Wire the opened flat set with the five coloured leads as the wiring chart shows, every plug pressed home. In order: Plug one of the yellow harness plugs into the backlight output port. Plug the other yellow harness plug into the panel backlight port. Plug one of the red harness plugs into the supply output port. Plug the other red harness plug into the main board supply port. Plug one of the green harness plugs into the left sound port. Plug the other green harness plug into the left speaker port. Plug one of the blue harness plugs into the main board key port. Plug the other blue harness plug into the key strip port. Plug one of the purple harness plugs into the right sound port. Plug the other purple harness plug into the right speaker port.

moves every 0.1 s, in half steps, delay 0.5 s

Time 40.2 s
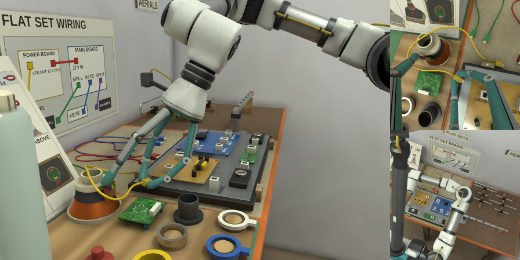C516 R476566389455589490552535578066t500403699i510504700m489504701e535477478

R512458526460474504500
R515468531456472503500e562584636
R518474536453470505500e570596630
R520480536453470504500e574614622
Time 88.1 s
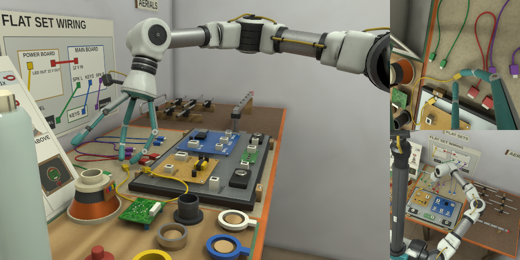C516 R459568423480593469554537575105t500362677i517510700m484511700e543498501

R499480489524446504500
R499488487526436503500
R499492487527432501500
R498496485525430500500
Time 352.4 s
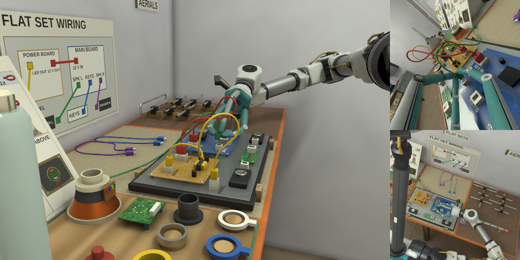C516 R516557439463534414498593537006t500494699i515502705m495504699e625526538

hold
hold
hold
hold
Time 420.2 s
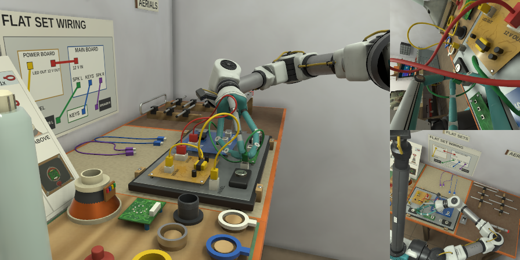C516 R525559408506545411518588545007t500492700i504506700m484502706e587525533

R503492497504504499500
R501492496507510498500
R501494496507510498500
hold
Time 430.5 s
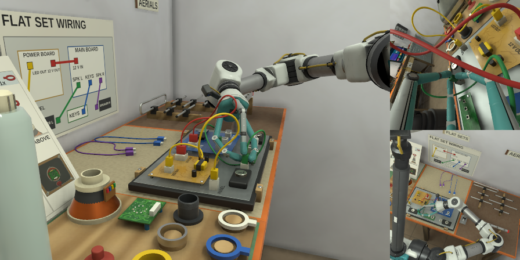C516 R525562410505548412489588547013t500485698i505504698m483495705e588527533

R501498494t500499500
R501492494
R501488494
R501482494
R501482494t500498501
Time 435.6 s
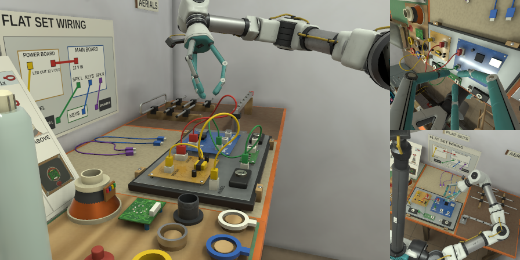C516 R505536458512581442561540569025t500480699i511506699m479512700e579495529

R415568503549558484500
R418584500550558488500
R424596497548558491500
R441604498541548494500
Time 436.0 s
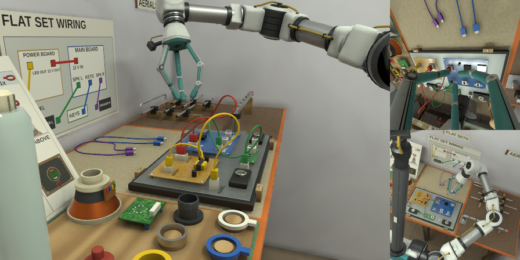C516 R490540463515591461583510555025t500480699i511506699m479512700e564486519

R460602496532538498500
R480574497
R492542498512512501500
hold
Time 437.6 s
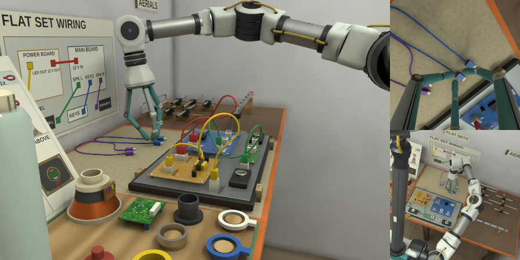C516 R468569467516599498599484499020t500491700i523514699m489506700e542488496

hold
R507508487499496498500
R512518478500494494500e487510484
R512522478
R508518485501496496500
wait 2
R503500497
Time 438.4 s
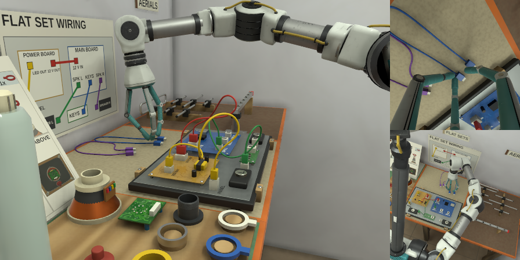C516 R468569466516599498599484499017t500493700i527516700m494503699e542488496

Rt500501500
hold
hold
R502500499t500501499
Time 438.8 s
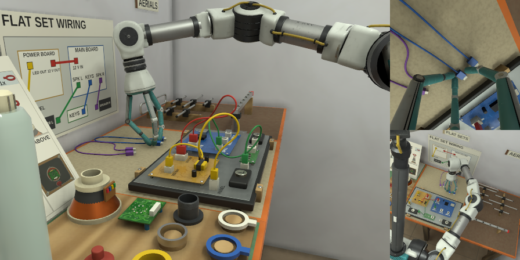C516 R470573464519598498598481502017t500493700i527516700m494503699e540489495

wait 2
R502500499t500501500
Rt500501501
Rt500500501
Rt500500501
Rt500499501
Ri490494500
Rt500499500i488493500
Rt500498499i489494500
Ri487493499
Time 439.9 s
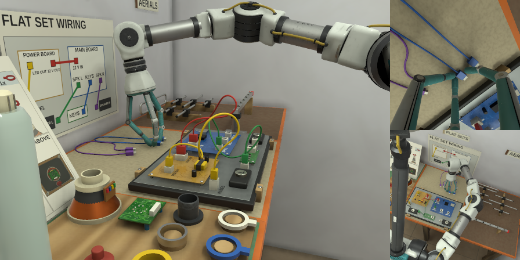C516 R470573464519598498598481502016t500494700i527516700m494504699e540489495

Ri486492498m503500500
Ri484492497m505500500
Rt500500501i481491494m507501500
Rt500501501i481491493m510502499
Rm512503497
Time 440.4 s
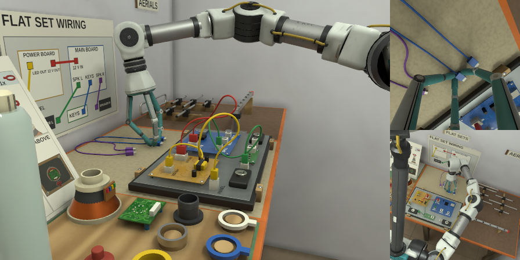C516 R470573464519598498598481502011t500494699i519511700m493503699e540489495

Rt500503500i481492493m514503495
hold
R501502496
Rt500500499i496497497m504500498
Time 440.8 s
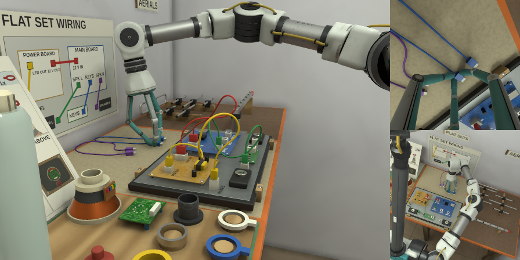C516 R470573464519598498598481502010t500492699i516509701m492502701e540489495

Ri494495496m507500498
Ri493494496m509500497
R503496497i489492495m511500497
R503480497i485491494m513501496
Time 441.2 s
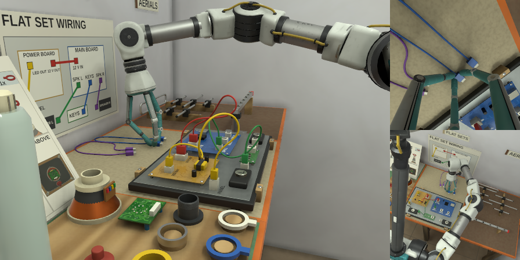C516 R470573464519598498598481502009t500494700i516510701m492503700e540489495

R503460497498498501500t500500501i482490494m515501496
R509432498490490506500i495499500m503501500
R519414499479480509500t500503500i491500500m504501500
R531410501467468515500t500502500i488499500m506502499
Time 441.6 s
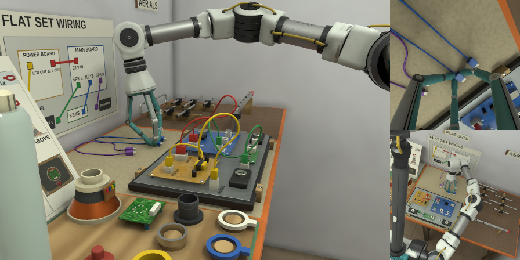C516 R470573464519598498598481502010t500493699i517509700m492503700e540489495

R543418502460460519500i484496498m509501498
R551432502457456524500t500500499i483493495m512501496
R558442500456456528500i485491494m514501495
R563454497457456531500
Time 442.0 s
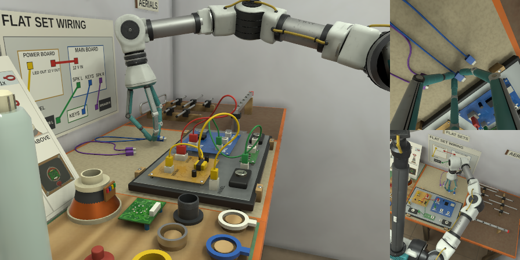C516 R470567464518598496598482505011t500493700i518509700m492503700e542487496

R565462496457456532500
R568472492458456535500
R568480492459456539500e599556574
R568488490463458542500
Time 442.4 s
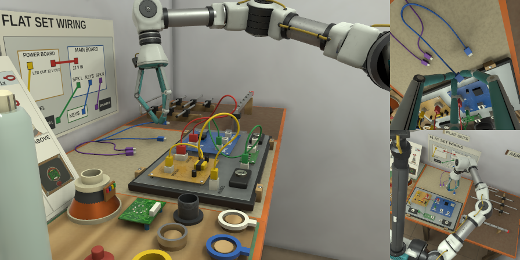C516 R476555463510597479596496528010t500493700i515511702m492503700e552485507

R569494488464460545500
R569500486464462547500
R569504486465464549500
R570508485466466551500
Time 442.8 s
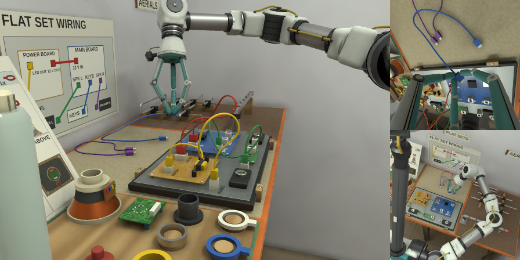C516 R485549461500591458585522548010t500493699i516510702m492502700e567490522

R570510485468468554500
R572514483470470554500
R575516482471472557500
R578518478473474559500
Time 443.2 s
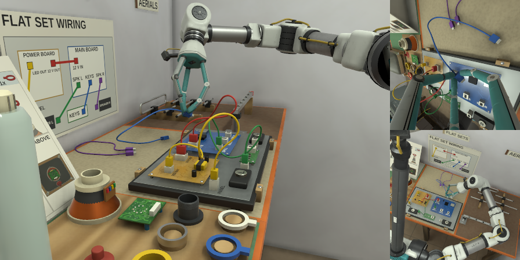C516 R495548459490580440564551558010t500493699i516510702m492502700e583500532

R580524477473478559500
R573536479479482552500
R562544483483488541500
R540536487489492526500
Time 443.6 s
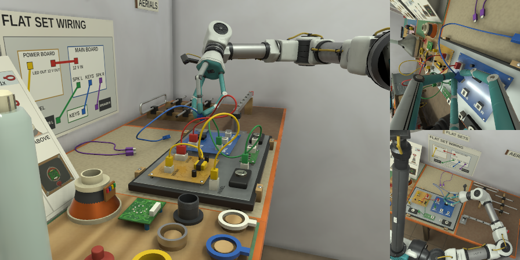C516 R506549456481564426536575556010t500493699i516510702m492502700e601511538

hold
hold
hold
hold
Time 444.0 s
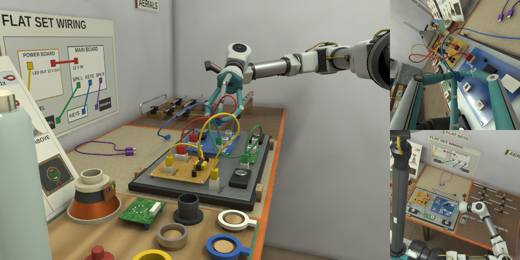C516 R517552452474546415504588547010t500493699i516510702m492502700e620518539

hold
R502502499500500508500
R504506499502502515500
R506510501503502521500
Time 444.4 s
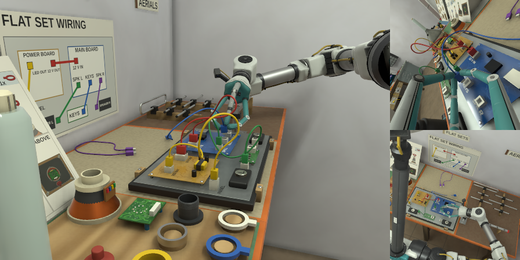C516 R521555451472541413496590544010t500493699i516510702m492502700e627519539

R506510501502504523500
R506508501501502519500
hold
hold
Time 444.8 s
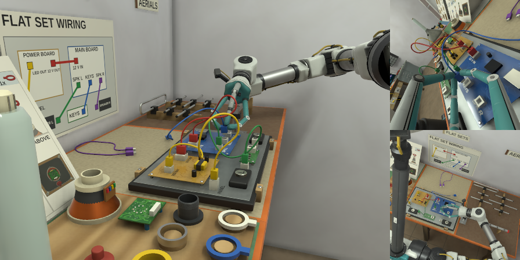C516 R521556451471540413494590544010t500493699i516510702m492502700e627519539

hold
hold
hold
R501498494
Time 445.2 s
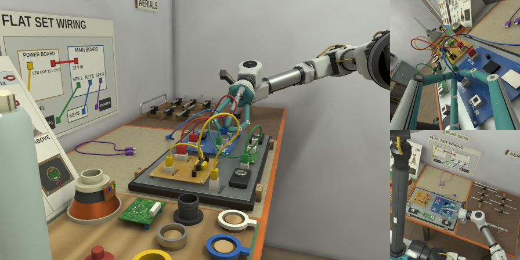C516 R521557451466538414485588545010t500493699i516510702m492502700e632519538

R500500494
R500502492
R500504492
R501504494
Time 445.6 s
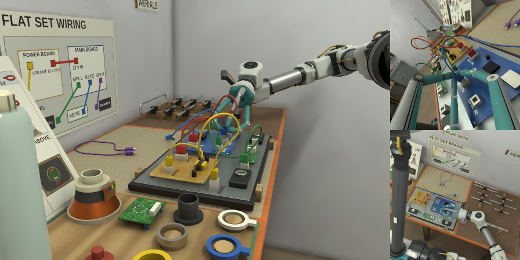C516 R521558452465537414484588545010t500493699i516510702m492502700e632519538

hold
R501502496
hold
hold
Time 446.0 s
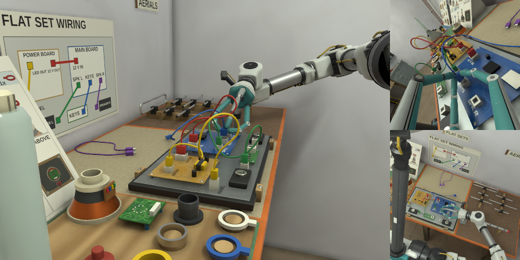C516 R521558451465537414484588545010t500493699i516510702m492502700e632519538

hold
hold
hold
R500502500
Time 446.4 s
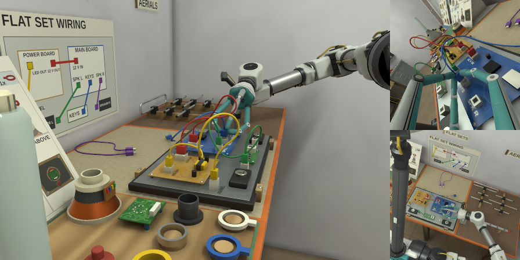C516 R521559451465537414484588545010t500492699i516509702m492502700e632520538

R502504500
R502504500504500499500
R501504502507500498500
Rt500503500i495499496m504503500
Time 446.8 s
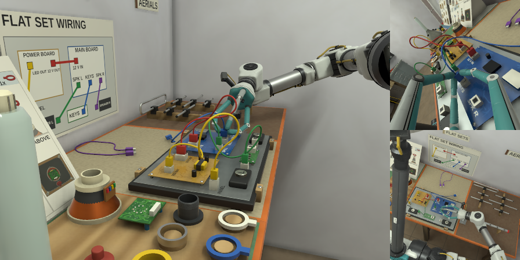C516 R521559451465537414484588545010t500492699i516509702m492502699e632520538

R500502502505502497500t500506499i495501496m506505500
Rt500508499i494502496m508508500
Rt500510498i490502496m511510499
Rt500511497i487500496m513511498
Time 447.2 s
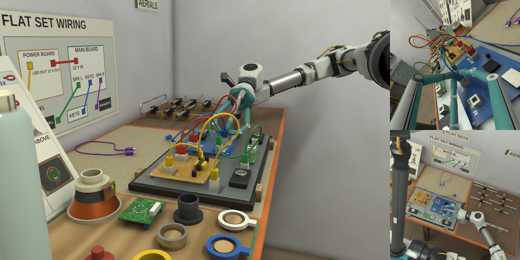C516 R521559451465538414484588545010t500492700i516508702m492501699e632520538

R500504502502500500500t500511496i484497497m514510497
hold
hold
Rt500499499i495494500m504499498
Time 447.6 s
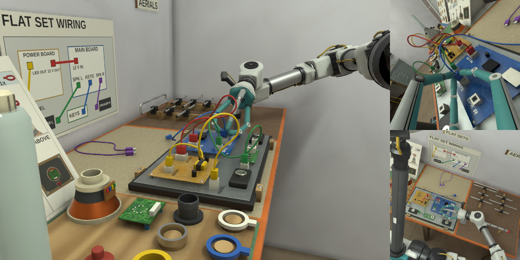C516 R521559451466540415485587547011t500492701i517509699m492502700e632519538

Rt500498498i493492498m506498496
Ri490490497m508499495
Rt500504498i486492496m511503496
Rt500508498i483494494m513506497
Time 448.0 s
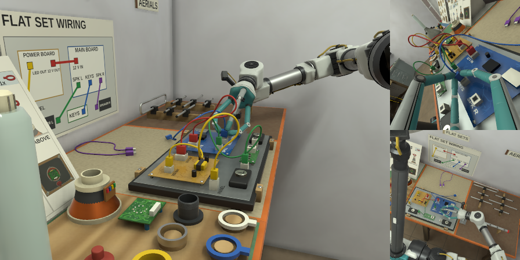C516 R521559451466540415484587547010t500494700i516511700m492504701e632519538

Rt500512499i481496494m515509499
hold
hold
R498504500502500499500t500502499i495500498m505501499
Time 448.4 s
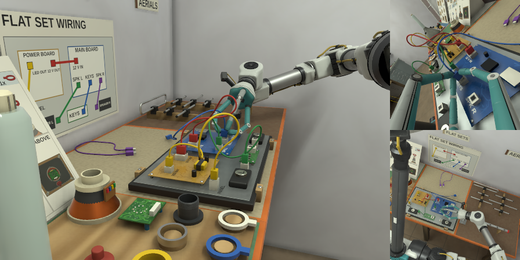C516 R521560451465541415485587548011t500490699i517506700m492500698e632519538

R498506501505500497500t500503497i493500496m507502497
R497508503507500498500t500505495i490499495m509503496
R497506503507502498500t500508495i487499495m511505496
Rt500510497i484499496m513507497
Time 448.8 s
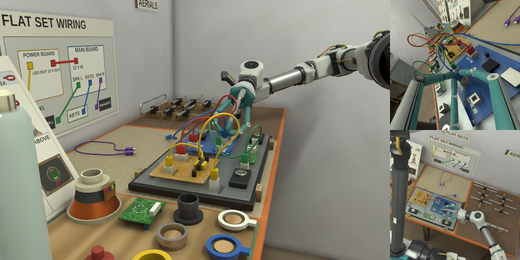C516 R521559451466540415484587548010t500493701i516508701m492503701e632519538

Rt500512498i481499496m515509497
hold
R498508501502500499500
hold
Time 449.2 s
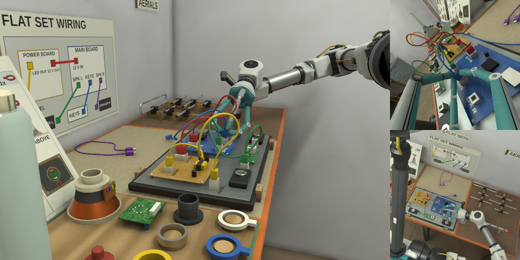C516 R521560451466542416485586549011t500491698i517508699m492501699e631519538

hold
hold
R498512501
R497514503t500502500i497498499m503501500
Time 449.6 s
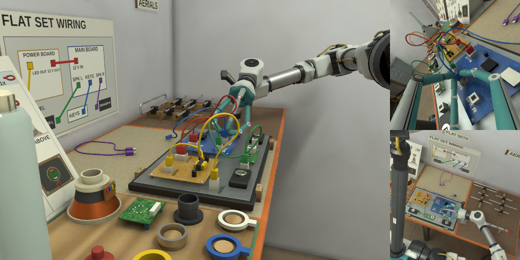C516 R521559452466543417485585550010t500492699i516509700m492503699e631519538

R497518505t500503500i495496499m506502500
R495518505t500506500i492496499m509503500
R495516503t500515497i490498499m512505499
R496514501t500519495i488501498m515507498
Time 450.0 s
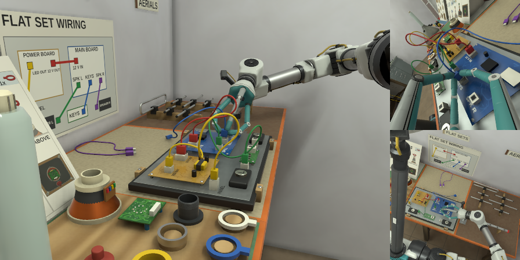C516 R521559452466543416485585550010t500492699i516509700m492503699e631519538

R496514501t500522492i486504497m516509496
hold
hold
hold
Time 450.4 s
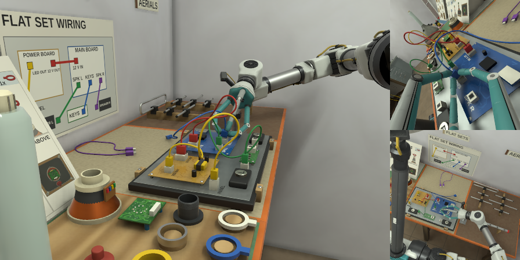C516 R521561452466543416485585550014t500485703i516505700m491500701e631519538

hold
hold
R496512501
R498508500
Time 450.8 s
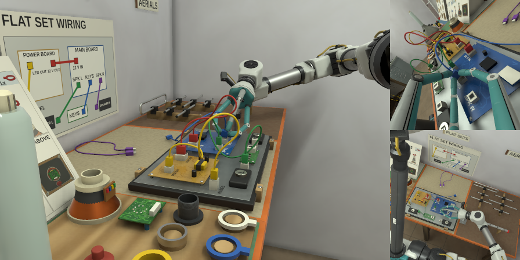C516 R521561452466543416485585550012t500487702i515507700m492502701e631519538

R498504500
R499500498
hold
hold
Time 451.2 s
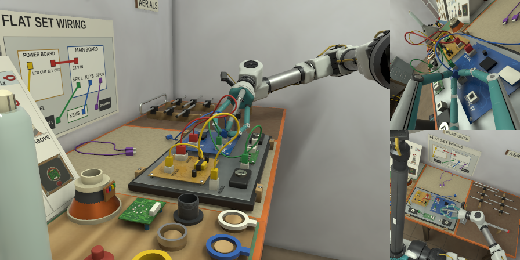C516 R521561452466543416485585550012t500487702i515507700m492502701e631520538

hold
hold
hold
Rt500504498i509505500m494504500
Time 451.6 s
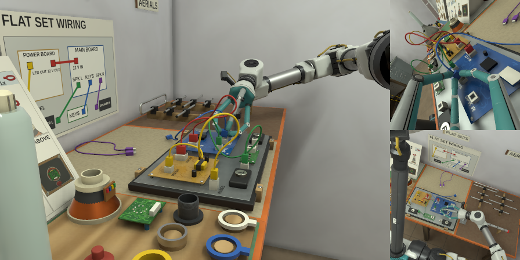C516 R522560452466543416485585550012t500490701i515510700m492505701e631519538

Rt500506497i512507500m490506500
Rt500509497i512507500m489507500
Rt500514495i503502500m496502500
R500502500t500518494i496498500m503498500
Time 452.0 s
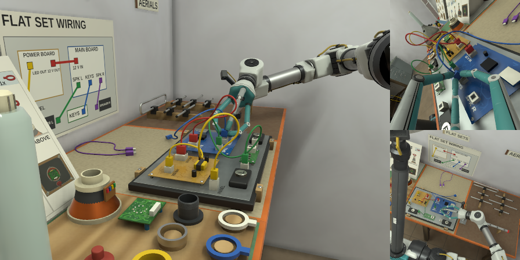C516 R522560452466544417486585550012t500491700i515511701m492506701e631519538

Rt500518494i495497500m506496500
Ri496497500
Rt500517495
hold
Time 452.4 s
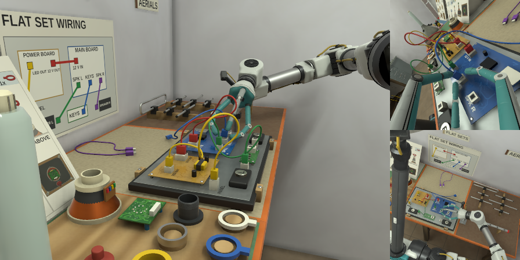C516 R521560452466544417486585550030t500489700i526518700m482512701e631519538

hold
hold
Rt500516494
hold
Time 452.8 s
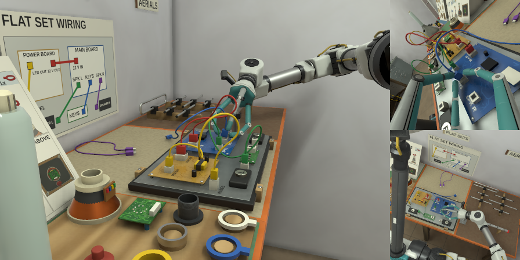C516 R522560452466544416485585550019t500492699i521515700m487508701e631519538

Rt500516494
hold
hold
hold
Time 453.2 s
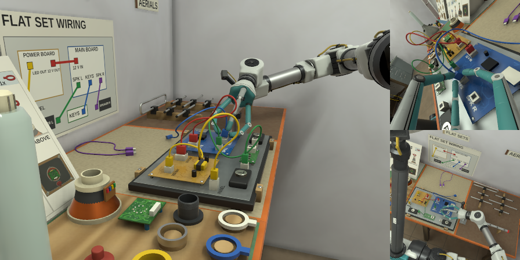C516 R522559452467544416485585550018t500493700i520514700m488508701e631519538

Rt500516494
hold
Rt500515494
hold
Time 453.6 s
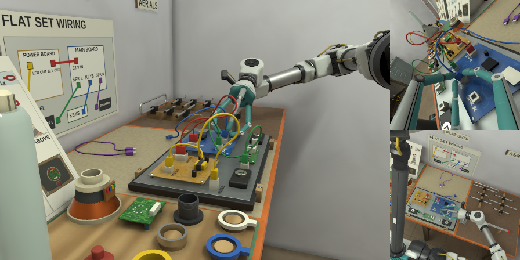C516 R522559452467544416485585550018t500494700i520514700m488508701e632519538

hold
Rt500514495
Rt500513495
Rt500512496
